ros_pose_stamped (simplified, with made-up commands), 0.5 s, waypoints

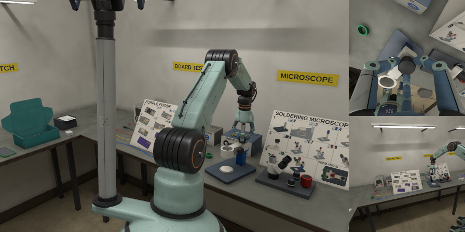R 587 -127 164, 1 1 -100, -45 -89 -1, 33, tips 0 -25 146, 21 12 146, -22 12 146. Base. Camera -697 -218 686, 90 31 -31, 33 -95 -1
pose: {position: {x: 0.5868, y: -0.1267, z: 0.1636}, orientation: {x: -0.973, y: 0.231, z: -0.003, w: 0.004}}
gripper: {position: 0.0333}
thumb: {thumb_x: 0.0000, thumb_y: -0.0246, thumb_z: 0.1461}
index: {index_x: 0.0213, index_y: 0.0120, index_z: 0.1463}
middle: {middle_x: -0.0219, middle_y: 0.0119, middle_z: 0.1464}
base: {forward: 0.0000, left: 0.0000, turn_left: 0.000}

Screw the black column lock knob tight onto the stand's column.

pose: {position: {x: 0.5868, y: -0.1265, z: 0.1637}, orientation: {x: -0.723, y: 0.691, z: -0.002, w: 0.001}}
gripper: {position: 0.0187}
thumb: {thumb_x: 0.0000, thumb_y: -0.0098, thumb_z: 0.1396}
index: {index_x: 0.0017, index_y: 0.0014, index_z: 0.1365}
middle: {middle_x: -0.0019, middle_y: 0.0014, middle_z: 0.1360}
base: {forward: 0.0000, left: 0.0001, turn_left: 0.000}
